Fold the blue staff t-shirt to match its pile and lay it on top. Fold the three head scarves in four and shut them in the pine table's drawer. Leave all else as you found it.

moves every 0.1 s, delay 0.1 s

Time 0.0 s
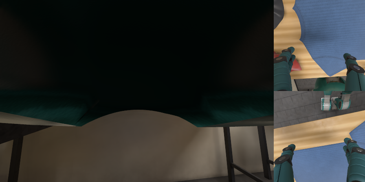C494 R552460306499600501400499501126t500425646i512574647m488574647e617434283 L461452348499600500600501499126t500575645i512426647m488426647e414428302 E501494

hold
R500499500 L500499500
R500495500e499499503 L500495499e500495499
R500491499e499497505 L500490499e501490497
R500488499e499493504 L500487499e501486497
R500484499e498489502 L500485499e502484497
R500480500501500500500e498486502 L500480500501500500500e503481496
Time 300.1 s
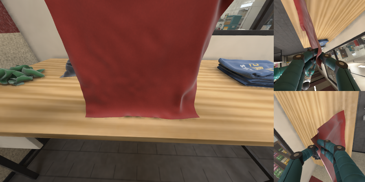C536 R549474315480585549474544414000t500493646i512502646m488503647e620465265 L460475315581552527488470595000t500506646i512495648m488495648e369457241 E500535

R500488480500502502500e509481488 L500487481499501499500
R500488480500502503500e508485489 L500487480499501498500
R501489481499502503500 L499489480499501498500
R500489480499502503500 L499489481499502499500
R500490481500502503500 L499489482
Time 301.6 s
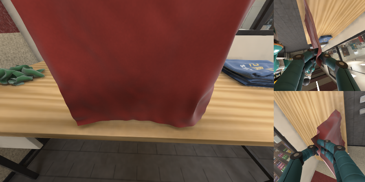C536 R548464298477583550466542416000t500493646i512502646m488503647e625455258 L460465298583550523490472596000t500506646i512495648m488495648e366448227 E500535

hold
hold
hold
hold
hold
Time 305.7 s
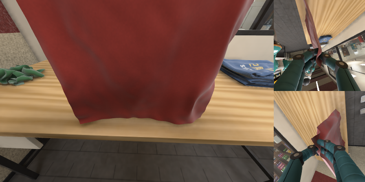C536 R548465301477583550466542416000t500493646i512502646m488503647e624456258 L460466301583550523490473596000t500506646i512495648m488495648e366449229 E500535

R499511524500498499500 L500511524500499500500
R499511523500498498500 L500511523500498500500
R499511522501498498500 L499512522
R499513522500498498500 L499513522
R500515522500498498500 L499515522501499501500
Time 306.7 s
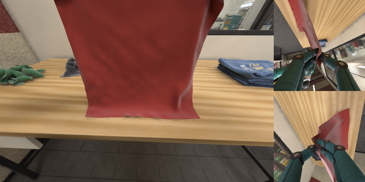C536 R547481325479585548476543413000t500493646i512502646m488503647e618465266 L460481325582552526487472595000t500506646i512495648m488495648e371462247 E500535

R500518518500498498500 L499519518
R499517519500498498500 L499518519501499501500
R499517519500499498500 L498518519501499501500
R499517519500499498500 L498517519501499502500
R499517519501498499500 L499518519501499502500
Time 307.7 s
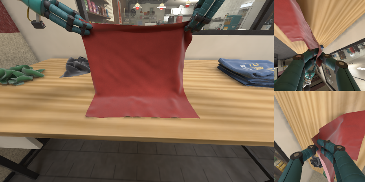C536 R547500347481586547484544412000t500493646i512501646m488503647e611475272 L459501346578554531486466593000t500506646i512495648m488495648e380474260 E500535

R499517519501499500500 L499517519501498502500
R499517519501499500500 L498517519501498502500
R499516520502499499500 L498517519502498502500
R500517520502499499500 L499518519
R499517520 L499517519501499502500
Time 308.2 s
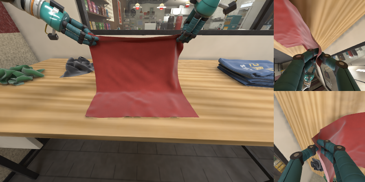C536 R546510358481585548486547413000t500493646i512501646m488503647e606479275 L459510357575556535485464592000t500506646i512495648m488495648e387479266 E500535

R499516518501499499500 L499516519501498502500
R499511514 L499513514
R500507509 L499508509501499501500
R500504504501500500500 L499503504
hold
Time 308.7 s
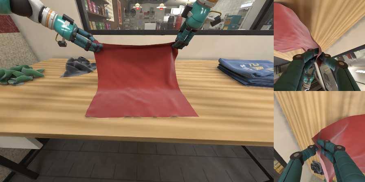C536 R546517366482585549488548413000t500493646i512501646m488503647e601482278 L458517365573557537484462591000t500506646i512495648m488495648e394482272 E500535

R501500500
hold
hold
hold
hold
hold
hold
hold
hold
hold
hold
hold
R500500500
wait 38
R500502497 L500502498501501501500
R500505493501500500500 L500505494502503502500
R501508488502500500500 L500508489503505502500
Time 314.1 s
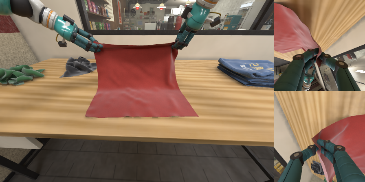C536 R546517365482585550488548413000t500493646i512501646m488503647e601482277 L458517365573557537485461591000t500506646i512495648m488495648e394483271 E500535

R502511483502499500500 L501510484504506503500
R501512481502499500500 L501511482504507504500
R501512481502499500500 L501511483504507504500
R501512482502499500500 L501511483504507504500
R501511481502500500500 L501511482505507504500
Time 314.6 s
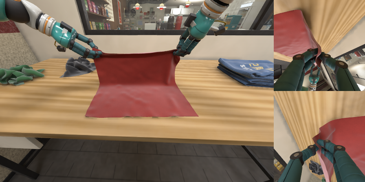C536 R546523355481583553489552415000t500493645i512501646m488503647e609487270 L459524355574560532499454589000t500506646i512495648m488495648e389485266 E500535

R501510481502500500500 L501510482505508503500
R502510481502499500500 L501509482505509503500
R502509480502499500500 L501508481505509504500
R502508480502499499500 L502508481506509504500
R501508480502499499500 L502508481506509503500
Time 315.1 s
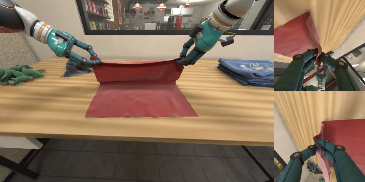C536 R547528346481580556490555417000t500493645i512501646m488503647e615490265 L459528346574561527514446583000t500506646i512495648m488495648e385487262 E500535

R501509481502500500500 L501508482505508503500
R501509481502500500500 L501508482505509504500
R502508481502499499500 L502508483506509504500
R502509482502499499500 L502508484506509503500
R501510483 L501508484506508503500
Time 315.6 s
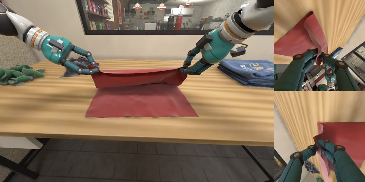C536 R548533335481578560492559420000t500494645i512501646m488503647e620493258 L460533336574564522531439573000t500506646i512495648m488495648e381488258 E500535

R501510484502500500500 L501509484506508503500
R500510485502500499500 L501510485506509503500
R500510485502500499500 L501510486506509503500
R501510485502500500500 L501510486506508503500
R501510485502500500500 L501510486506508503500
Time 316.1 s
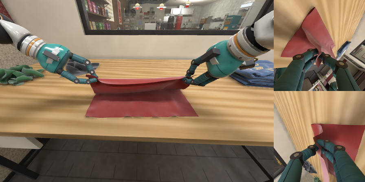C536 R548538326482576562493562422000t500494645i512501646m488503647e623496252 L461538327573566517546433559000t500506646i512495648m488495648e379490254 E500535

R501510486502500499500 L501511486506509503500
R500511487502500499500 L501511487506509503500
R500511488502500499500 L501510488506508503500
R500511488502500499500 L501510489506508502500
R501511489502500499500 L501510489506509502500e499501497
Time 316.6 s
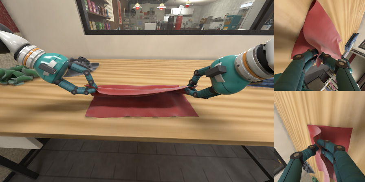C536 R549544319483574565493565425000t500494645i512501646m488503647e625500247 L462544320572568514558430542000t500506646i512495648m488495648e378492251 E500535

R501511489502500499500 L501511489506509502500
R500510490 L501510491506509502500
R500511490501501499500 L501512491506509502500
R501511491501501498500 L500510492506509502500
R500510492502500498500 L500510492506509502500
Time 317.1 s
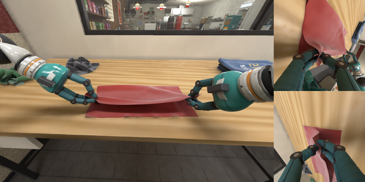C536 R549550313485572568494568427000t500494645i512501646m488503647e626504242 L462550314572569510566428523000t500506646i512495648m488495648e377494249 E500535

R500510492 L500510493506508502500
R500508494501501499500 L501508495504506502500
R500505497 L501505497503504502500
R500503499 L500503499
L500501500500501500500
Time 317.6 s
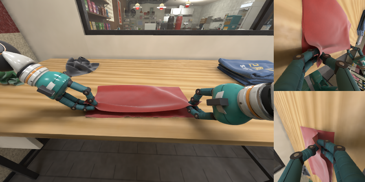C536 R549555310487571570495570428000t500494645i512501646m488503647e625508239 L462555311570571507571430507000t500506646i512495648m488495648e378496248 E500535

L500500500
hold
hold
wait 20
R500501499501500500500 L500502499501500499500
R501503498501499500500 L500504499501500498500
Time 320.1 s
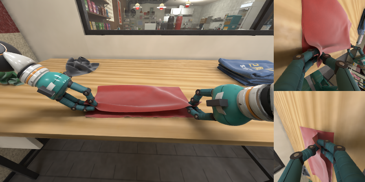C536 R549555310488571570495570428000t500494645i512501646m488503647e625508239 L462555311570571506571429507000t500506646i512495648m488495648e378496248 E500535

R500506498502498499500 L500506498500500497500
R500507498 L500506498500500497500
R500506498502499499500 L500506499501499498500
R500504499502499499500 L499504499501499498500
R500502499
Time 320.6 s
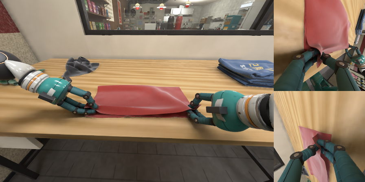C536 R549558309487568572498572431000t500494645i512501646m488503647e625509237 L462558310574567507567426506000t500506646i512495648m488495648e378499246 E500535

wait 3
Rt500507497i500495498m500494497 Lt500492496i500508496m500508496
R500499500t500501498i500502499m500501498 L501499500499501500500t500499498i500501498m500501498
R500498500t500492500i500512500m500510499 Lt500508499i500491499m500492499
R500497500t500487500i500516500m500514499 L500498500t500512499i500487499m500488499
Rt500487501i500515500m500514500 L500498500t500512500i500487500m500488500
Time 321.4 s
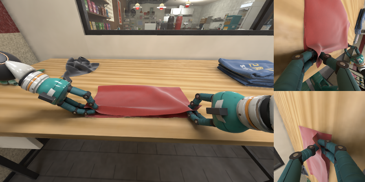C536 R549558308487568572498572431000t500492645i512505646m488505646e625510236 L462558310574567506566426506000t500508645i512494647m488494647e378500246 E500535

R500498501t500493500i500508500m500508500 Li500492500
Rt500498500 Lt500503500i500497500
L500500500i500498500
hold
Li500498500m500498500
Li500497501
Lm500498500
R500500499
R501500498 L497501500m500498500
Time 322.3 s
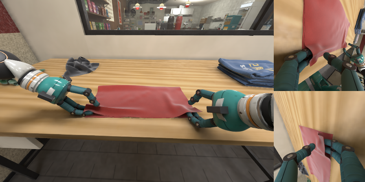C536 R549557309487568572498572431020t500481645i512518646m488518646e625509237 L463557310574567506567426506020t500519645i512482647m488483646e378500246 E500535

R502500496 L494501499
R503500493 L490501498
R505500490 L487500497500500500500m500498501
R505499488 L486500497
R504499488 L486500497m500498501
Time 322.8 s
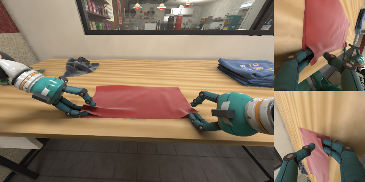C536 R551557305487568572498572431020t500481645i512518646m488518646e627508234 L459557309574567506567426506020t500519645i512482647m488482646e376499244 E500535

R505499488 L486499497
R505498488 L486498496
R505497489 L486497496
R505497490 L487496496i500501500m500501500
R505495491499500500500e505495493 L488495496
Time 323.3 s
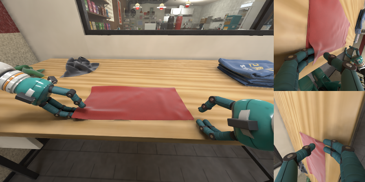C536 R554556299487568572498572431020t500481645i512518646m488518646e630506230 L451556307574567507567426506022t500519645i512481647m488481647e373496240 E500535

R505493493 L489493498
R504491495499500499500 L491490499
R501489497e502497498 L492489499
R491487499499498500500e490529482 L494489499
R493488499e475560457 L495490499
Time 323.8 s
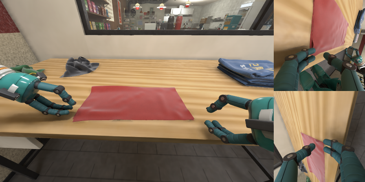C536 R556552295487569571499572430020t500481645i512518646m488518646e633503227 L445552306574567507567426506021t500519645i512482647m488482647e370493237 E500535

R505490500500500500500e460570443 L496492499
R505490503502501500500e444567449 L498493500
R502493503e428562459 L499496500
R506498500500501499500e420551464 L499497501
R507503497499502498500e445529476 L499499500
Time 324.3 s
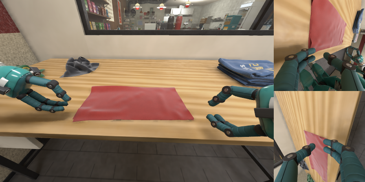C536 R555546296486570570499571429020t500481645i512518646m488518646e608537203 L443547306574567507567426506020t500519645i512482647m488482647e369490236 E500535

R503501498500501499500e479509492
Re496501499
hold
R499499501t500496500i500504500m500504500 L500499501t500503501i500497500m500497500
R500496504500501501500t500495500i500505500m500505500e470511501 L501497501500501502500t500510501i500490500m500490500
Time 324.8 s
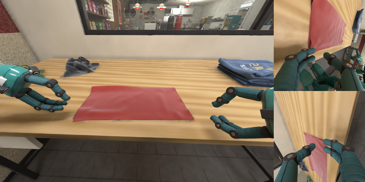C536 R557547295487571570499570429020t500481645i512518646m488518646e593544197 L443547306574567506567426506020t500519645i512482647m488482647e369490236 E500535

R502491506499502503500e441519505 L502490502500501505500t500509500
R503486507496503507500 L504482503500502510500
R504481508495504510500e498501532 L506477504499504513500
R506478510495505511500e515495536 L509474505499504514500t500501500
R506477510494505511500e518493536 L510474504499504515500
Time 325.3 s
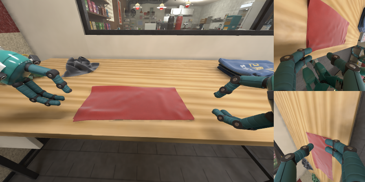C536 R558541298483572567489566426030t500476645i512523646m488523646e580549204 L445540307565576504576435504039t500528645i512472647m488472647e370483241 E500535

R505477508494503511500e520491535 L509475504499503515500
R505477507494501512500e520489532 L509477504499502515500
R505477507493500513500e521487530 L511478504500501515500
R505476507494498514500e521485527 L513477504500501515500
R505478506493497514500e520485522 L513480503499500514500
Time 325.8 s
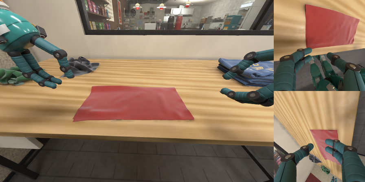C536 R561528302469574559471552420030t500476645i512523646m488523646e590543223 L449527309540592501592460500040t500529646i512472647m488472647e375474253 E500535

R505478505493498513500e519485520 L514481503500500514500
R503480504496498511500e516487514 L511483503501500511500
R502489502497498508500e512492506 L508492502500500508500
R501493501 L503496501
L501497500500500501500
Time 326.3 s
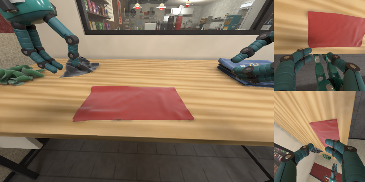C536 R562517304451571550464536414030t500476645i512523646m488523646e600536232 L454518311518598501598482500040t500529646i512472647m488472647e384468265 E500535

R499500500500500500500
hold
hold
hold
B500501500
B501503500
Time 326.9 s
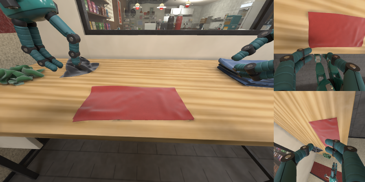C536 R562517304450570550464536414030t500476645i512523646m488523646e600536232 L455518311517599501599483500040t500529646i512472647m488472647e385468266 E500535

B502506500
B503509500
B503512500
B504515500
B505518500
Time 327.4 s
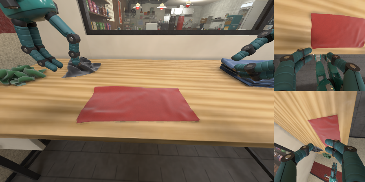C536 R562517304450570550464536414030t500476645i512523646m488523646e600536232 L455518311517599501599483500040t500529646i512472647m488472647e385468266 E500535

R500500500 B506520500
B507523500
B507526500
B508528500
B509530500
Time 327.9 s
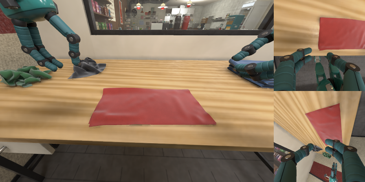C536 R562517304450570550464536414030t500476645i512523646m488523646e600536232 L455518311517599501599483500040t500529646i512472647m488472647e385468266 E500535

B509532500
B510534500
B510535500
B510536500
B511537500
